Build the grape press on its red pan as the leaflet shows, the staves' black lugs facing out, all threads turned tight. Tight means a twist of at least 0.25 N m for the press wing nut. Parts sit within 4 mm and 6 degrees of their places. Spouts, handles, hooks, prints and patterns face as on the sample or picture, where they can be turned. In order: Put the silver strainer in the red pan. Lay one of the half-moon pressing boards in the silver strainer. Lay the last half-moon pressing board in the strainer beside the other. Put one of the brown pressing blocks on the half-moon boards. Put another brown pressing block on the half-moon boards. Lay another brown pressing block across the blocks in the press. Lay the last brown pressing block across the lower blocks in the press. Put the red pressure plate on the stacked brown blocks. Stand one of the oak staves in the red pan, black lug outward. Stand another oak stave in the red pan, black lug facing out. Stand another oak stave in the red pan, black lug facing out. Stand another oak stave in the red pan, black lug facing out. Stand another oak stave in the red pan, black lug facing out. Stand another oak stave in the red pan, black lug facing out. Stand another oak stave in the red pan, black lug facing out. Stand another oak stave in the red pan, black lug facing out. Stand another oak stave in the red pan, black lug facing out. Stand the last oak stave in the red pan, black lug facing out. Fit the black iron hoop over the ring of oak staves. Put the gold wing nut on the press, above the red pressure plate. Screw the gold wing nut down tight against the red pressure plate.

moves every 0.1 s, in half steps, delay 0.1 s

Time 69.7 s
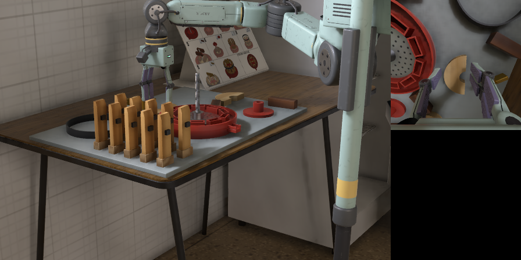C517 R471616711500600500415500553063e561561716

R500520498
R502538498
R502542500
R500530500502500500483
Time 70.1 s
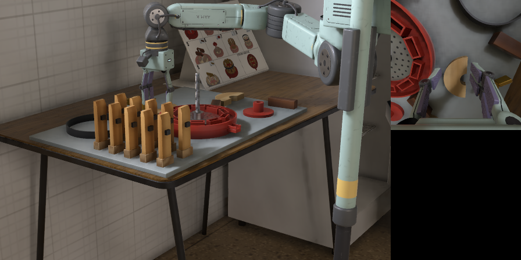C517 R471621710500600500415500553063e561564717

R500518500
R500508500
hold
hold
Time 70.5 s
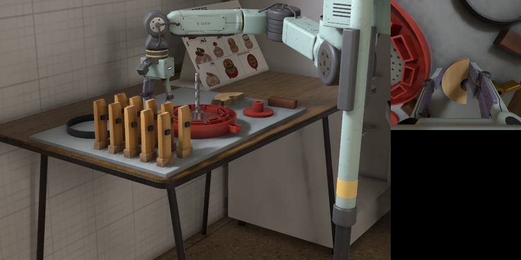C517 R471624710500600501415500553054e561565717

hold
R500480498
R503456496
R508424491
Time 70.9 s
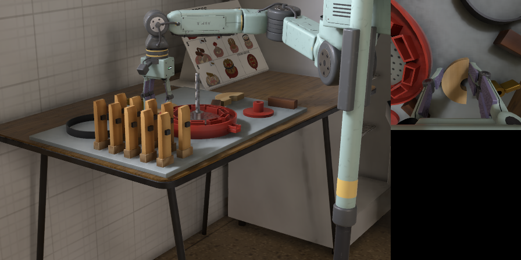C517 R471622710500600501415500553054e562563717

R513402482500500500490
R524392468500502500500
R534400455498504500500
R542412445498504500500
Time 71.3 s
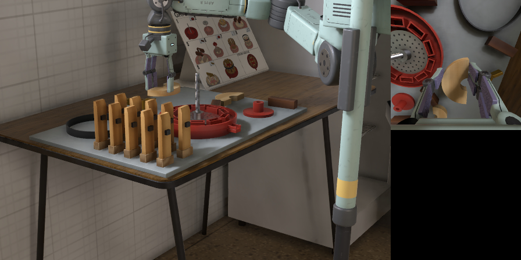C517 R475602705499600501416499554053e565552716

R548424435500504498500e527464497
R556434427500504498500e529468497
R561440421498506498500e532462493
R561446419498506498500e532462491
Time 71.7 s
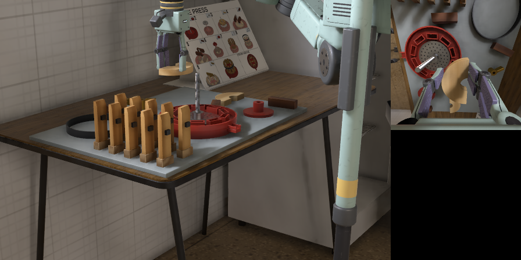C517 R485587693499600501417499556053e570546715

R561456419498506500500e530470493
R556494427498506500500
R548538437
R527582462498502498500
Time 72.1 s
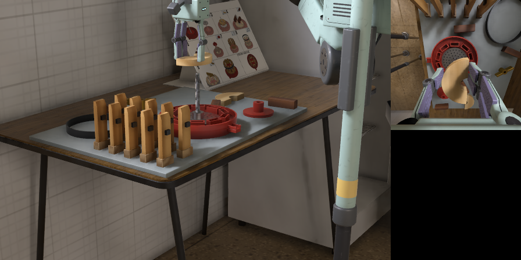C517 R497580676499600501419499559053e577540714

R511606486
R500608498
R500596500
R500570500
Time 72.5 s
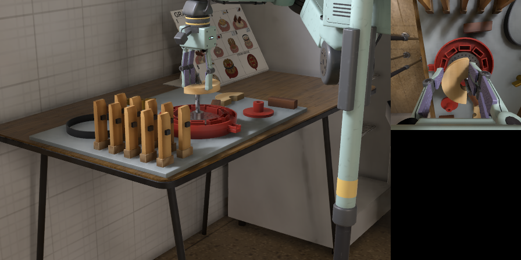C517 R501599672500600500420500560053e578547717

R500544500
R500520500
hold
hold
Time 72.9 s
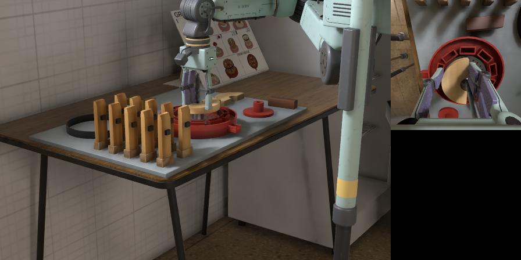C517 R501610672500600500420500560053e578552718

R500506500500502500500
R500514502
R500520502
R500522500
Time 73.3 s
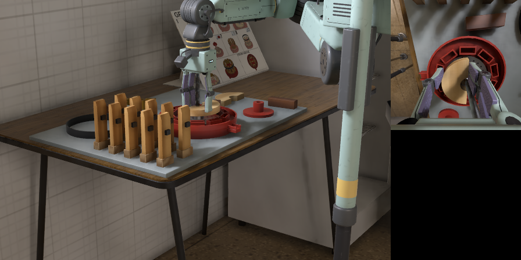C517 R501612672500600500421500561053e578553718

R500520498
R502518500
hold
R500502500
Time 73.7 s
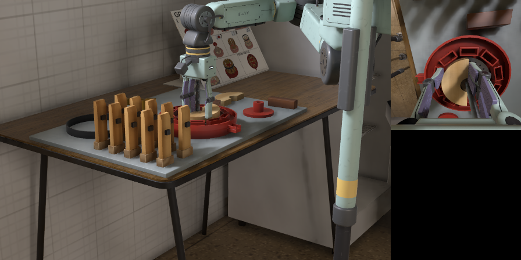C517 R501616672500600500421500561053e578555719

hold
hold
R500500500500500500510
R500500500500500500509
hold
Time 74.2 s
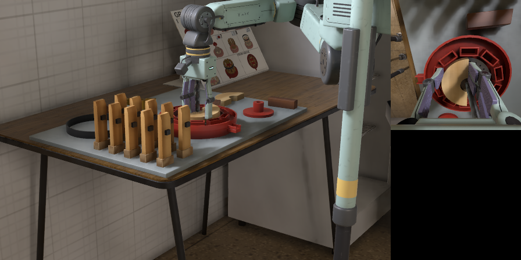C517 R501616672500600500421500561056e578555719

hold
R500488500
R500470500
R500440500500500500506
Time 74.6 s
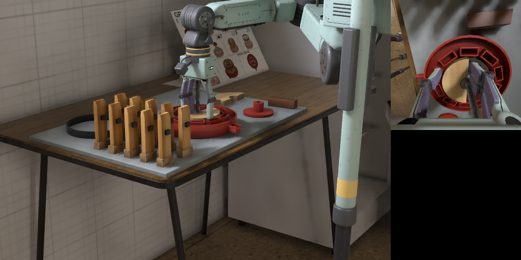C517 R501615672500600500421500561062e578555719

R500412500
R500390500
R500388500
R502390511500510498500
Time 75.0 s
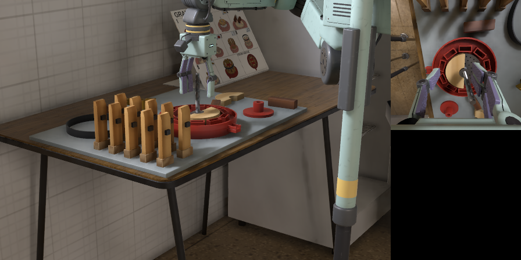C517 R501598672500600500420500561068e579547717

R509400528500528498500
R517432554500554500500
R525480579500580500500
R528522594500594500500
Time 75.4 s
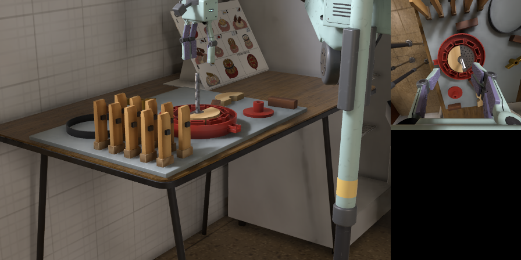C517 R502578678500600501435500576068e583537713

R529538601500598500500e557520508
R529542599500598500500e551532511
R531546601500600500500e550520505
R529544601502598500500
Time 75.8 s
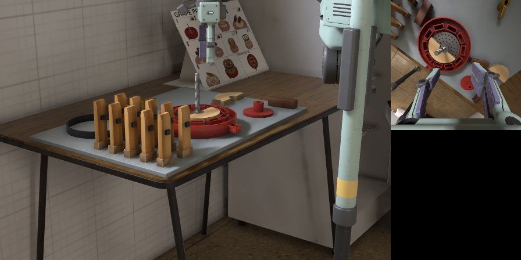C517 R509586701500600499509500600068e599540714

R530542597502598500500e539512499
R529544599500598500500e531532508
R530544597500596500500e525528506
R531544599502600498500
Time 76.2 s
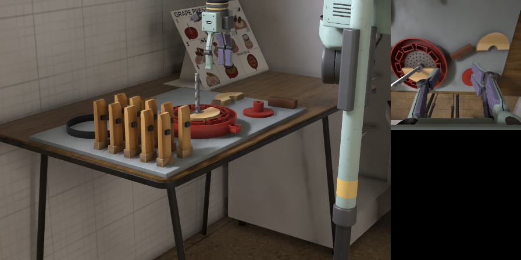C517 R516595722500600499573501569068e606544715

R529544599502600498500
R527544598502598500500
R531546601502600500500
R528546594502594500500
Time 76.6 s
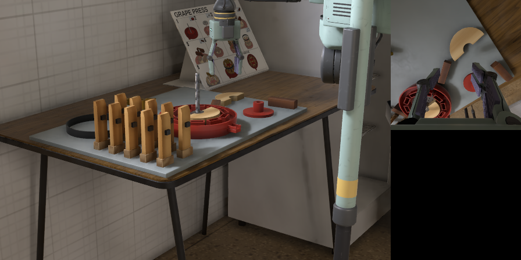C517 R522605743500600499600500503068e608546715

R525548588502586500500
R519544566502568500500
R511532541502542500500
R505520519502520500500
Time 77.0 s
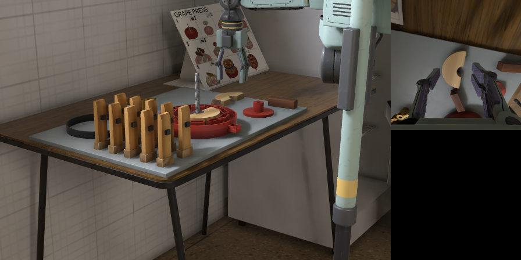C517 R527613758500600499588500452068e607548716

hold
hold
hold
R500500500
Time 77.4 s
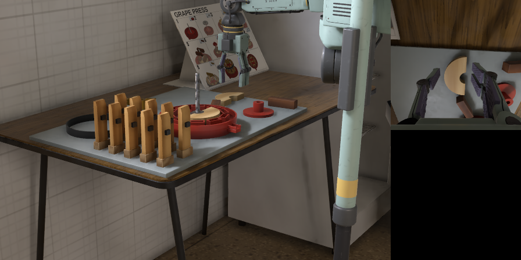C517 R528616761500600500583500444068e607550716

R500504500
R498520498
R497536495
R498540498
